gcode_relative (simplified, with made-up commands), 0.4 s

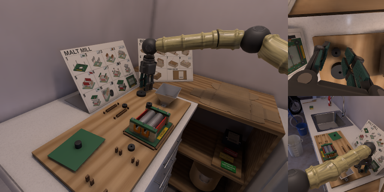R 893 -431 958, -1 0 -100, -93 37 1, 42. Base. Camera 519 312 1363, 40 -77 -50, -86 -50 9

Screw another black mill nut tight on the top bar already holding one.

G91 G1 X0.4 Y0.5 Z-7.9
